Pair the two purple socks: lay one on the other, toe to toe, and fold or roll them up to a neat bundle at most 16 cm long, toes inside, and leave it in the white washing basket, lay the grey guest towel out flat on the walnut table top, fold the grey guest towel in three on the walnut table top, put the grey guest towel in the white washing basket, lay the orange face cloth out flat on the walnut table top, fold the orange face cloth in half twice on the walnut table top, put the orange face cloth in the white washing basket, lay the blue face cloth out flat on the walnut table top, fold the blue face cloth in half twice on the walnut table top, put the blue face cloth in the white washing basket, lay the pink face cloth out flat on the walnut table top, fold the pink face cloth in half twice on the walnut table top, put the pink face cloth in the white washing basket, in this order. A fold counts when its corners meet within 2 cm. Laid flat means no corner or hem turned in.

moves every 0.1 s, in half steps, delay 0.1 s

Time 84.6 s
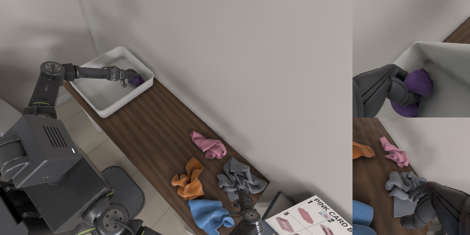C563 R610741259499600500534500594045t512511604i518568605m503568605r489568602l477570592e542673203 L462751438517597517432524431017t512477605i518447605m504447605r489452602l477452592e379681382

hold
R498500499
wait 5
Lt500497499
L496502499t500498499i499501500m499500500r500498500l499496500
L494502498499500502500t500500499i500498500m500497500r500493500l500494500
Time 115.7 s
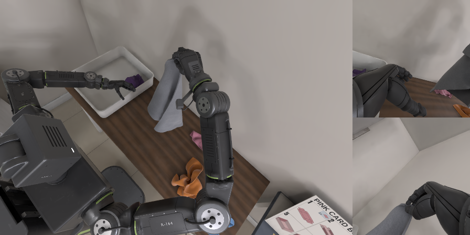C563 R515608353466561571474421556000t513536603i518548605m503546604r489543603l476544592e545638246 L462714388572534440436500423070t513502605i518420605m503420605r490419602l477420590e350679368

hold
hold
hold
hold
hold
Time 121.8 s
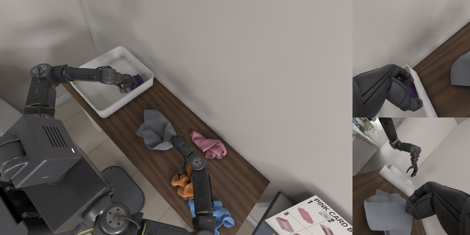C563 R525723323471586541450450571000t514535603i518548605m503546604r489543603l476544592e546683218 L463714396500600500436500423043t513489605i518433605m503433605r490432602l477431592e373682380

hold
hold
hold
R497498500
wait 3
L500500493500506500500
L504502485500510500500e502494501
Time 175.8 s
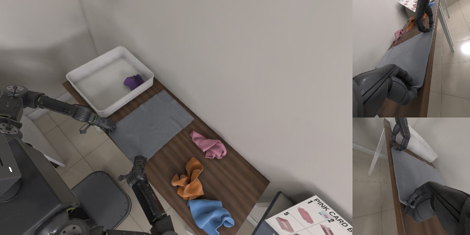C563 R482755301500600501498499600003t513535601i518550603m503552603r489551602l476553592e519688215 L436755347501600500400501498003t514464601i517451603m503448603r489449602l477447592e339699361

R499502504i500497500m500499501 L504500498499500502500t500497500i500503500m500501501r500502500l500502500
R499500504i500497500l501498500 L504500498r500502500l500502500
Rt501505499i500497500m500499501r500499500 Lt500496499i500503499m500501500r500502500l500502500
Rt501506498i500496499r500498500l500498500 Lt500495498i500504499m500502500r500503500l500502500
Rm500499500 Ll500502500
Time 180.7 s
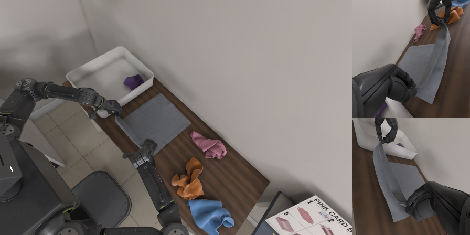C563 R497726317499600496526505596000t513535603i518548605m504548605r489543603l476545592e522676227 L451726363496600498404495471000t513463602i517453604m504452604r489456602l477454592e357693369

R543506546493516502500 L546504545498482506500e556476516
R543508543494516501500 L543506543498484506500e553476513
R539512540494514501500 L539512540498486506500e551482509
R538518539494514501500 L538518539498486506500
R536526535493514502500 L536526538498486506500
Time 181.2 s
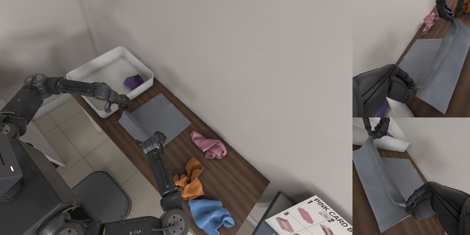C563 R505728326496599491536510593000t513535603i518548605m504548605r489543603l476545592e521677237 L460728372491599495409490461000t513463602i517453604m504452604r489456602l477454592e368689372

R534532534493512502500 L533532536498488506500
R533538533494512501500 L531538532498488506500
R530542530494512501500e488510541 L530542530499490504500
R525538524496510502500e489508537 L525540524499492504500
R518528516497506500500e490512525 L518530516500494503500
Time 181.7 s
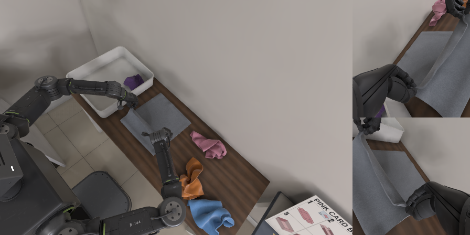C563 R513736334493599486545516588000t513535603i518548605m504548605r489543603l476545592e519679245 L467736380486599492413484453000t513463602i517453604m504452604r489456602l477454592e378692370

R510518510e493510515 L508518509500496503500
L503508502
hold
hold
hold
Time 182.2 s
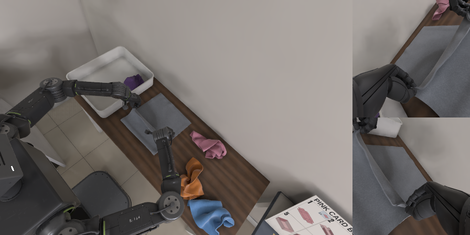C563 R515740336492599485546517587000t513535603i518548605m504548605r489543603l476545592e518681247 L469740381485598491415483451000t513463602i517453604m504452604r489456602l477454592e380693370

R497500498
R496500495 L496498495 B502500500
R492498491 L493498492 B504500500
R490498490 L490500490 B506500500
R487500487 L487500487 B508500500
R483500482499502502500 L483498482 B509500500
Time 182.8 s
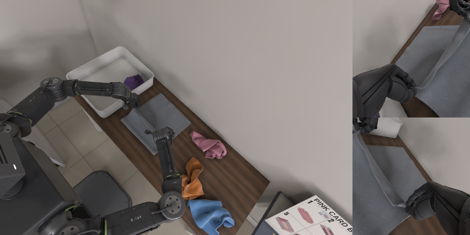C563 R515740336493599485546517587000t513535603i518548605m504548605r489543603l476545592e520681248 L469740382485598492415483451000t513463602i517453604m504452604r489456602l477454592e380693371

R481500478 L480498480 B511500500
R478498476 L478498476 B513500500
R475498476 L475498476 B514500501
R474498475 L475500473 B514500501
R474498472 L474498472 B515500500
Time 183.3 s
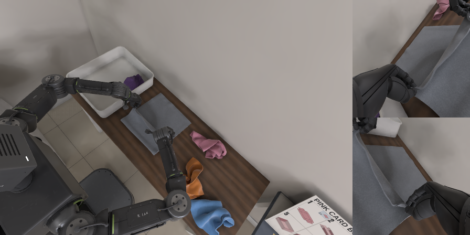C563 R515740336492598485546517587000t513535603i518548605m504548605r489543603l476545592e526681249 L469740382485599492415483451000t513463602i517453604m504452604r489456602l477454592e380693377

R472498471 L472498471 B516500500
R473500469 L472498471 B516500500
R472500471 L472500471 B516500500
R472498471 L472498471 B516500500
R474498472 L472498471 B515500501
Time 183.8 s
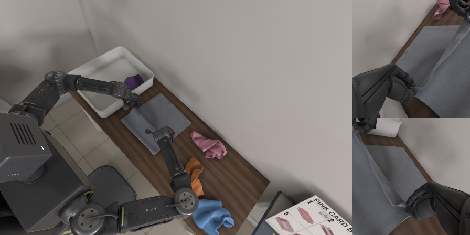C563 R515740336492599485546517587000t513535603i518548605m504548605r489543603l476545592e532682251 L469739382485599492415483451000t513463602i517453604m504452604r489456602l477454592e380694383

R475498473 L474498472 B514500501
R475498473 L475500473 B514500500
R478500476 L477500477e484496501 B512500500
R480500480 L482500481e489494501 B510500500
R483498482 L483498482 B509500500
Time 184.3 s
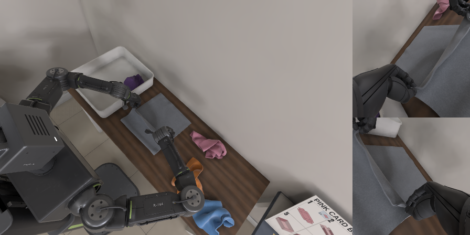C563 R515740336492598485546517587000t513535603i518548605m504548605r489543603l476545592e538682253 L469740382485599492415483451000t513463602i517453604m504452604r489456602l477454592e380693388

R487498485e501494498 L485498486 B508500500
R489500489 L489498489 B505500500
L493498492 B503500500
R495498494 L495498494
hold
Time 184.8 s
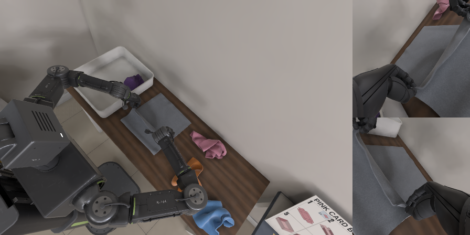C563 R515740336492598485546517587000t513535603i518548605m504548605r489543603l476545592e540681254 L469739382485598491415483451000t513463602i517453604m504452604r489456602l477454592e381693389

hold
hold
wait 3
R500500500500502503500 L500500500497498500500
R504502501499506507500 L505502504493494502500e509492505
R511504506496514515500 L508504509486486502500e515484507
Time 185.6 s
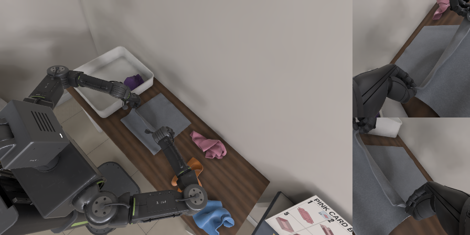C563 R515740336489598484548519586000t513535603i518548605m504548605r489543603l476545592e540682254 L469740382484598488416481449000t513463602i517453604m504452604r489456602l477454592e381693390

R518508509495520519500 L515508514479482504500e521478509
R519510512493522525500 L515510517475478506500e524480508
R519512512493522525500 L517512518474478508500e526490505
R519512512492522527500 L515512519472478506500l500501500e526498502
R519514512492522527500 L515514517472478506500e527498501
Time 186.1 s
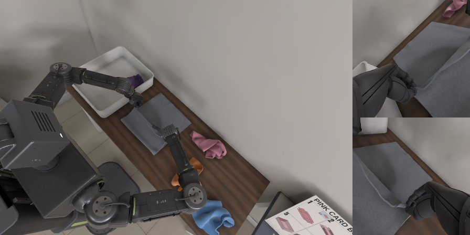C563 R518742339470594483556532577000t513535603i518548605m504548605r489543603l476545592e539683255 L472742385483594469425467442000t513463602i517453604m504452604r489456602l477454592e386690391

R519516512491520528500 L512516517471478508500e529492502
R519518512491520528500 L512518517473480509500e532494502
R517520511489518527500 L512518517471482511500
R516522512488518529500 L512520517471482511500e537504498
R514522511488518529500 L511520516473482512500e540498498
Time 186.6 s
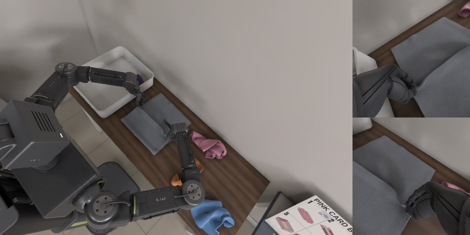C563 R522747342445581481557553563000t513535603i518548605m504548605r489543603l476545592e538686259 L476747389483581444439447441000t513463602i517453604m504452604r489456602l477455592e393689391

R513522510488516526500 L509522515473484512500e540492498
R511516506490512520500 L505518509479488511500e537492498
R506512505492508514500 L505512506487492507500e527494498
R503506500497504508500 Le518498499
L500500500497498500500
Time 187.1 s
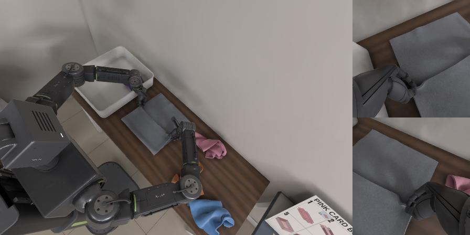C563 R523750343434572480553564555000t513535603i518548605m504548605r489543603l476545592e536689264 L477750390483572433447436445000t513463602i517453604m504452604r489456602l477455592e399688391

L498498499500500500500
R498498499
hold
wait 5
R503502500497498500500 L503504502500502503500
R506506499493496499500 L506506505501504506500e530494498
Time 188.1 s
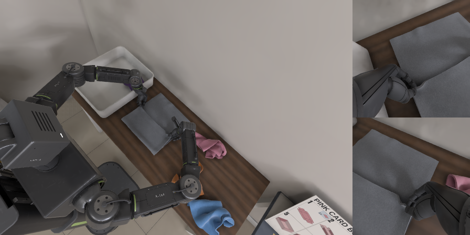C563 R524750343434572480553564555000t513535603i518548605m504548605r489543603l476545592e536689264 L477750391482572433447436445000t513463602i517453604m504452604r489456602l477455592e399688391

R507510501490494500500 L509510507499506507500e536490495
R507510501e494494528 L508508506499504507500e535492497
R503506500496496499500 L505506504501504506500e526494495
hold
hold
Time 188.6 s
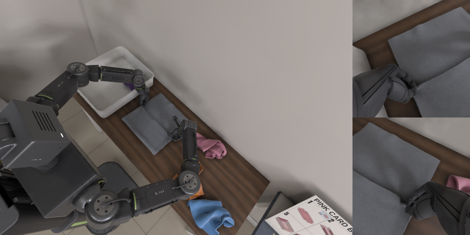C563 R525752343435571474552567554000t513535603i518548605m504548605r489543603l476545592e535688268 L479752392477571434448433447000t513463602i517453604m504452604r489456602l477455592e405686390

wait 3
Lt501494498
R500498500t501507497i500495498m500498499r500501500l500501500 L500498500t501496499i500504499
Rt500499500i500500499m500501500r500505500l500505500e499494507
R502498501t500493501i500503500m500503500r500507500l500507500 Lt501500500i500502499m499500500r500498500l500498500
Rt500493501i500504500m500503500r500507500 L500496500t500506501i500498500m499498501r500495500l500495500
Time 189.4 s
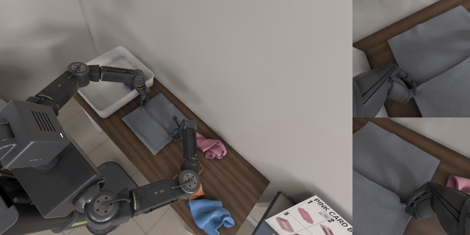C563 R525752344435571474552567554004t513532604i518549605m504549605r489548602l476549592e535687268 L479752392476571434448433447000t513463602i517453605m504452604r489455602l477454592e405686390

R502496501t500491501i500506501m499506501r500507500l500506500 L500496503t500511502i500494500m500494501r500493500l500492500
R502494501t500495501i500503501r500504500 L502494504i500496501m500496501r500494500
R504494501t500495500i500504500m499508500r500505500l500506500 L502494504t500509502i500493501m500494501r500492500l500493500
R505492504501500498500t500498500i500502500m500506500r500502500l500503500 L505490504503500500500t500504500i500497500r500496500e510490500
R510480510506498489500t500496500i500504500m500509500r500505500l500505500 L509480507511502496500t500506500i500495500m500492500r500494500l500494500e505478504
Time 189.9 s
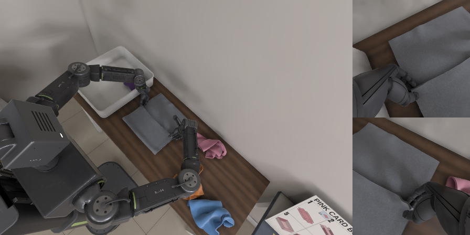C563 R526751344435571474552566554020t513523604i518555605m503556605r489556602l476557592e535687269 L479751393477571434448433446018t513476605i517445605m503445605r489445602l477444592e406685390

R513470515509494479500t500498500m500506500r500503500l500503500 L516468512522506492500t500501500i500499500m500497500r500499500l500498500e501474506
R518462519513490470500t500496500i500504500m500505500r500504500l501504500 L522464517530510488500t500504500i500496500m500496500r500496500l500496500e501474506
R520464523514490465500m501500500 L525464520534510486500m500499500
R524468528514490465500t500497500i500502500r500502500l500502500 L530470520535510487500t500504500i500497500m500498500r500496500l500497500
R527474531513492464500t500498500i500502500r500502500l500502500 L533474523537510488500i500498500r500498500
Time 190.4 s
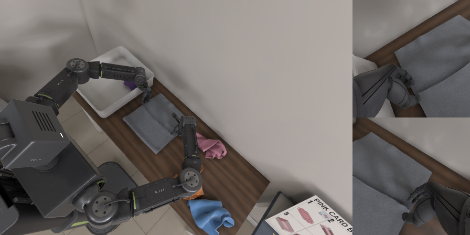C563 R530745349451584477560552562029t513519604i518560605m504562605r489560602l477562592e536681269 L484745397479584449441448438027t513480604i517441605m503440605r489440602l477439592e406680392

R527478534513492464500i500501500m500499500 L538478527537508488500l500498500
R529480535511492463500t500499500i500501500 L540480526537508488500t500501500i500499500m500499500r500499500
R530482533513494464500 L542482527537506488500t500501500i500499500
R531486534511496466500e493486522 L542484527534504489500
R531490534513496470500e493490522 L539490528530502488500
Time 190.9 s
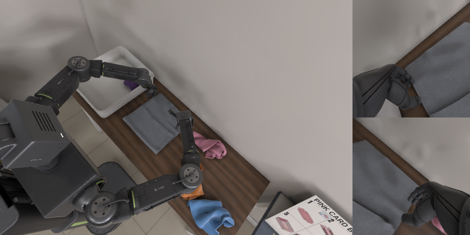C563 R539741358479596484567526569031t512518604i518561605m504561605r489562602l477563592e535678273 L494741405485597478433474431031t513483604i517439605m503439605r489438602l476437592e410677391

R531494534515498474500 L538492527525502487500
R530498530514500478500 L535498527522502484500
R530500530516500482500 L536500525519500485500
R528504529515500484500 L532506524517500485500
R526508525513500487500 L530508523514500488500e524508488
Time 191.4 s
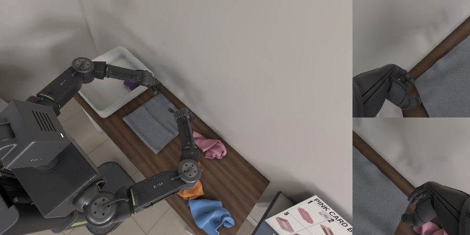C563 R546741365494600494569509572031t512517604i518561605m504561605r489562602l477563592e534678276 L502740412494600494431491429032t512483604i517439605m503439605r489438602l476437592e415678389

R518508519510500490500 L522510517510500490500
R513506513508500493500 L514506511
L508504503504500495500
hold
hold
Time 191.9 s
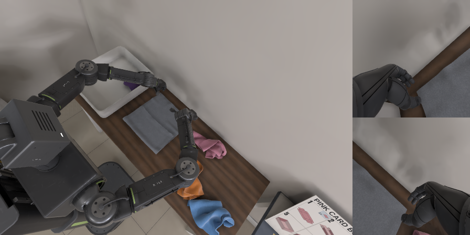C563 R550742369500600500569500572031t512517604i518561605m504561605r489562602l477563592e533680278 L507742415500600500430500428032t512483604i517439605m503439605r489438602l476437592e417679388

R498500499 L498498499
hold
hold
R501498498500506500500 L497498500500494500500
R502500497500514500500 L499500502500486500500
R507502498500524500500 L499502504500474500500
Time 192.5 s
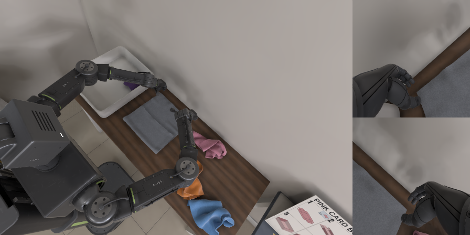C563 R550742369500600500572500570031t512517604i518561605m504561605r489562602l477563592e533680278 L507742416500600500433500426032t512483604i517439605m503439605r489438602l476437592e417679388

R508504499500534500500 L498504509500464500500
R513504500500540500500 L499504512500460500500
R513506500500544500500 L500506510500458500500
R513506500500542500500 L500508510500458500500
R511508499500540500500 L500508510502460501500
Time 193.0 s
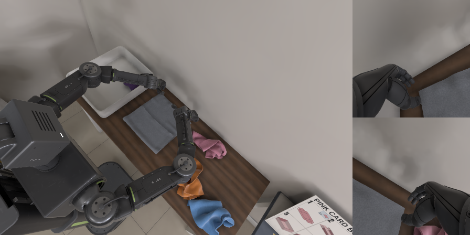C563 R553744369499600500589501546031t512517604i518561605m504561605r489562602l477563592e529682284 L507744418500600499457499410032t512483604i517439605m503439605r489438602l476437592e423681385

R511508499500538500500 L500508510502462501500
R508510499500534500500e476504534 L498508509500464500500
R508510499498532499500 L499508507500468500500
R508508499498528499500 L498510506500472500500
R507508498500524500500 L499510504499476502500
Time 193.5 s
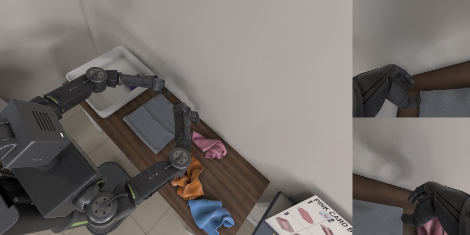C563 R555746369499600500597501523031t512517604i518561605m504561605r489562602l477563592e525683290 L507746420500600499481499402032t512483604i517439605m503439605r489438602l476437592e430683380

R505510496500522500500 L499512504499478502500
R504512498500518500500 L500510503500484500500
R504512498500514500500 L499510502500486500500
R501512498 L496510502
R500510497499504502500 L497512498500494500500
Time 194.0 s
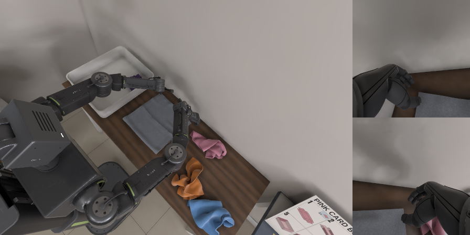C563 R557749369498600500600502508031t512517604i518561605m504561605r489562602l477563592e521685294 L507749422500600498496498400032t512483604i517439605m503439605r489438602l476437592e435685376

R498512499500502503500 L497514498498498499500
R500514497 L497514498
R498516499 L498514499497500500500
R500516497500500503500 L498514499497500500500
R498514496 L497514498497500500500
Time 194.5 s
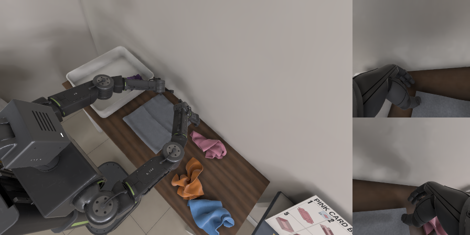C563 R557752370497600500600503507031t512517604i518561605m504561605r489562602l477563592e519687295 L507752422500600496497496400032t512483604i517439605m503439605r489438602l476437592e437687374

R498514496500500503500 L497516498497500500500
R497512498 L497512498
R497508498499500502500 L497508498
hold
hold
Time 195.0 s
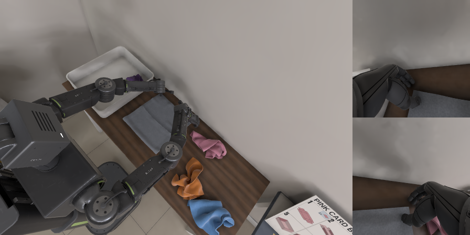C563 R557755369495600500600505507031t512518604i518561605m504561605r489562602l477563592e518688296 L507755422500600495497495400032t512483604i517439605m503439605r489438602l476437592e438688372

Rt500499500
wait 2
R497504498500500503500t500502500i500499500r500496500l500496500 L497504498497500500500t500497500i500501500m500501500r500505500l500505500
Rt501507499i500496499m500499500r500494500l500494500 L496502495t501492499i500504500m500502500r500506500l500506500
R492504497499500504500t501512498i500494499m500497500 L496502492494500501500t501487498i500506499m500504499
R490504497498500506500t501510498 L496504489494500501500t501490498i500507499r500503500l501503500
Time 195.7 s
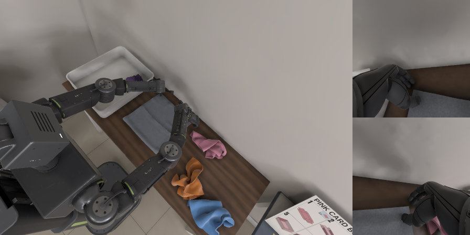C563 R557755369494600500600506507027t513521604i518560605m504561605r489557603l477559592e517688296 L507755422500600494496494400026t513479604i517439605m503440605r489443602l476441592e439688372

R490502497499500507500t501510497i499494499m500496499r500498500l500498500 L496504489492500501500t501490497i500508498m500504499r500503500l500503500
R490502497499500507500t500509497i499494499m500496499r500497500l500498500 L496502489492500501500t500495499i500504500r500503500l500503500
R491502495499500507500t500507498l500497500 L496502489492500501500t500493498i500505499m500503500
R491500495499500507500t500505499m500498500r500498500 L497500490493500499500t500494499m500503500r500502500l500502500
R491500495499500507500i500498500m500498500r500498500l500498500 L497500490493500499500t500495499i500504500m500503500r500502500l500502500
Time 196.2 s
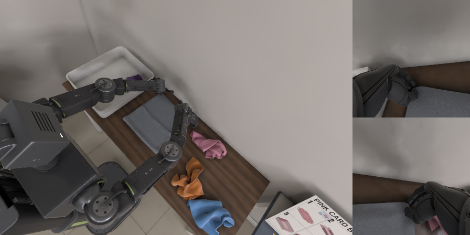C563 R555755369489599499599511507007t514533601i517551603m504555604r489553602l477555592e518688296 L507755420500599488496488401008t514467602i517448604m503446604r489447602l477445592e439688372

R492500497499500507500t500503500i500497500m500498500r500498500l500498500 L496500492t500496499i500503500m500502500r500503500l500503500
R492500497m500498500r500498500 L496500492494500501500t500496499i500503500m500502500r500503500
R492500497499500504500t500503500i500497500m500498501r500498500l500498500 L495500494t500496499i500504499m500503500r500503500l500503500
Rt500503499m500497500r500498500l500498500 L496500492
R494500498500500503500t500504499i500497499r500497500l500497500 L495500494497500500500t500496499i500504499m500502500r500502500l500502500
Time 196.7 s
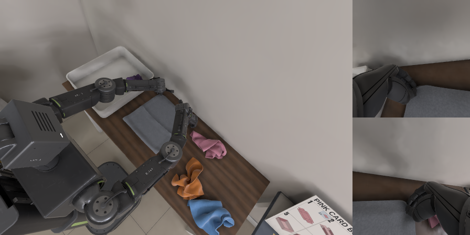C563 R554755369485599499599515507001t514537601i517549604m504552604r489550602l477552592e518688296 L507755418500599484496484401000t514463601i518451604m503450604r489451602l476450592e439688372

R494500498500500503500t500504499i500496499m500497500 Lm500502500r500502500
Rr500498500l500498500 L495500496t500495499i500504499l501502500
R498500496t500503499r500498500 Lt500495498i500505499m500502499r500502500
Rt500504499i500496499m500498500l500498500 Lm500502499l500502500
Rr500498500 Lt500494498i499506499m500503500
Ri500496499l500498500 Lm500502500r500501500
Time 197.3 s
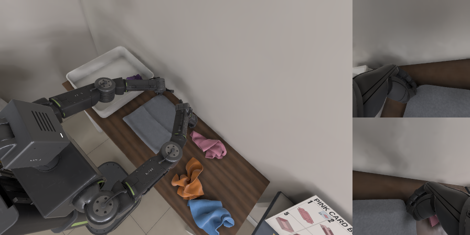C563 R553755369483599499598517507000t514539601i517546604m504548604r489546603l477548592e518688296 L507755418500599484496484401000t514462602i518452605m503452604r489454602l477453592e438688372

Rt501504499i500496499m500499500r500498500 Lm500502500r500501500l500501500
Rm500498500 Lt501493498i500506498m500503499r500502500l500502500
Rt500505498i500495498l500499500
Ri500495499m500498499r500499500l500498500 Lt501493497i500507497
Li499506498r500501500l500501500
hold
R497494498500500497500t501505498i499495498r500499500 L496494495503500500500
R495488496501500493500 L495488494506500499500e493488512
R492476494501500488500 L493476492513500500500
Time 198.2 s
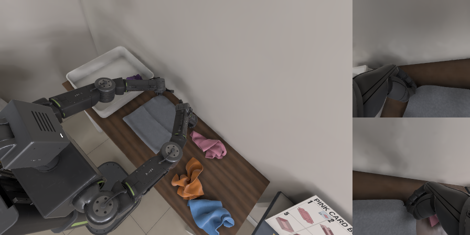C563 R553755369485599499599515507000t512540601i517546604m504546604r489543603l476545592e519688296 L507755418500599485496485401000t513460601i517454605m503455604r489457602l476456592e437688373

R492466491502500484500 L492466491516500499500i500506498
R492468491501500486500 L492466491516500499500m500501500
R493474492501500488500t500493504i501500501m499501502r500497500l500497500 L493474492510500500500t500507504i501501501m500499502r500503500l500503500
R495486496t500496504i501498501m499498502r500495500l500495500 L496486495506500499500t500505504i500504501m500502502r500505500l500505500
R498494499500500497500i500496500m500497501 Lt500502503i500505500m500504501
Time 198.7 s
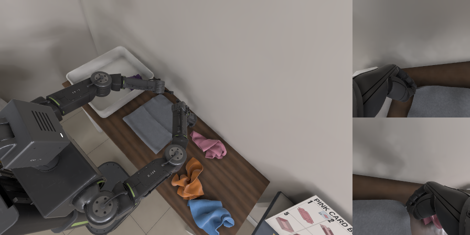C563 R552749368494600500600506507000t512537603i518546605m503546605r489541603l476543592e522686292 L506749417500600494496494400000t512463603i518454606m503454605r489459602l476457592e433684378

Rt501504500i500494499m500495500 Lt500497500i500507498m500506499
Rt501506500i500494499m500494500 Lt500494500i500506498m500506500
Rm500494500 Lt501492497m501502499
Ri499498499m500498499 Lt502486495i499508497m501503498
Rt501513496i499493498m501495498 Lt501499499i499501500m500499499r500496500l500496500
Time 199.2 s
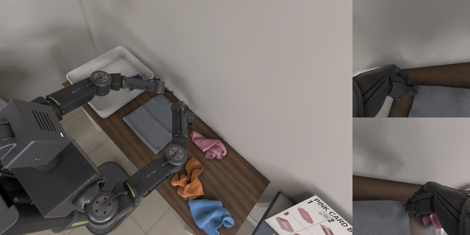C563 R552749368495600500600505507000t512535606i518542606m503540606r489538603l476540592e522685292 L506749417500600495496495400000t512463605i519457606m504459606r489462602l476461592e433684378

Rt502519493i498490496m501494497 Lt501496498i499504499m500501499
Rt503521492i498489496m501493497
Lt501494498
Lt501493498i499504499m500502499
hold
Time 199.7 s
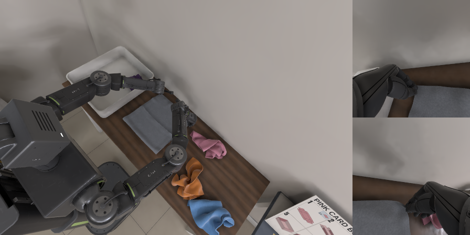C563 R552749368495600500600505507000t511537605i515543605m503540606r489538603l476540592e522685292 L506749417500600495496495400000t512464605i518458606m503458605r489458602l476457592e433684378

hold
Ri502489496
Rt502501500i503499500m500502499r500504500l501504500
Rt502500499
hold
Rt501501499
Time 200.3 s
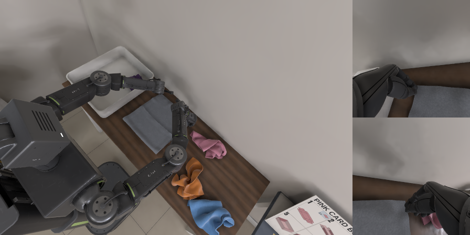C563 R552749368495600500600505507000t512536605i518543606m503542606r489542603l477543592e522685292 L506749417500600495496495400000t512463605i518457606m503458605r489458602l476457592e433684378

Rt501504498i499497499m500499499
Rt501507498i499496499
Rt501508497i499496498m500498499
Rt502510497i500495498
Rt502511496i500494498
Rt502511496i499493498m501497499
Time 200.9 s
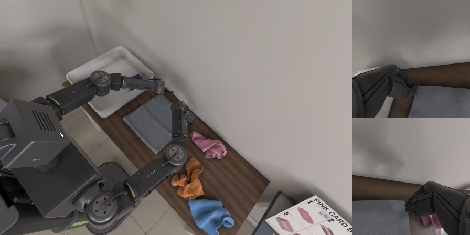C563 R552749368495600500600505507000t512538604i518543606m503542605r489542603l477544592e522685292 L506749417500600495496495400000t512463605i518457606m503458605r489458602l476457592e433684378

Rt502508497i499494498m501498499
Rt502505498i499496498
Rm500498499
hold
Rt502508498i500496499
hold
